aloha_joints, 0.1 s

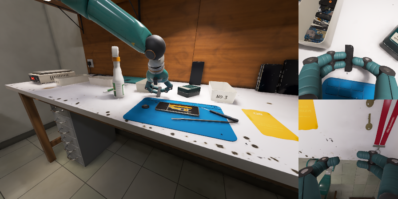R joints 83 67 -41 112 -97 104 -45, 488 -232 838, 1 -2 -100, 25 -97 3, 35, tips 0 -27 129, 12 26 130, -12 26 130. L joints 117 73 -110 106 -133 58 11, 630 309 772, 58 23 -79, 34 -94 -2, 12, tips 0 17 129, 12 -12 131, -12 -13 131. Torso joints 366. Base. Head 34 21. Camera 170 52 928, 77 53 -35, 56 -83 0
[2.039, 1.268, -1.923, 1.856, -2.317, 1.007, 0.191, 0.10, 0.000, 0.017, 0.129, 0.012, -0.012, 0.131, -0.012, -0.013, 0.131, 1.441, 1.170, -0.720, 1.947, -1.691, 1.820, -0.780, 0.28, 0.000, -0.027, 0.129, 0.012, 0.026, 0.130, -0.012, 0.026, 0.130, 0.366, 0.000, 0.000, 0.000, 0.599, 0.361]

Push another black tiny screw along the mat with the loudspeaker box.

[2.038, 1.272, -1.922, 1.872, -2.323, 1.017, 0.201, 0.08, 0.000, 0.015, 0.129, 0.012, -0.012, 0.130, -0.012, -0.012, 0.130, 1.441, 1.170, -0.720, 1.947, -1.691, 1.820, -0.780, 0.28, 0.000, -0.027, 0.129, 0.012, 0.026, 0.130, -0.012, 0.026, 0.130, 0.366, 0.000, 0.000, 0.000, 0.599, 0.361]
